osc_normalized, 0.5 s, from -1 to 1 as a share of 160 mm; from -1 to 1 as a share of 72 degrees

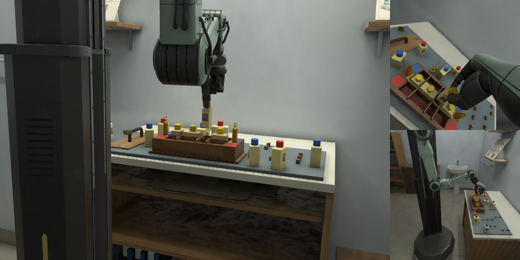R 158 498 184, 0 0 -100, 18 98 0, 7, tips 19 37 148, 21 71 150, 8 54 76, -14 51 67. Base. Camera 113 -706 327, 1 98 -19, 100 0 3

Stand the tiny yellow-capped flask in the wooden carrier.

[0.016, -0.001, -0.052, 0.000, 0.000, 0.000, 1.00, 0.000, 0.000, 0.000, 0.000, 0.000, 0.000, 0.000, 0.000, 0.000, 0.000, 0.000, 0.000, 0.000, 0.000, 0.000]
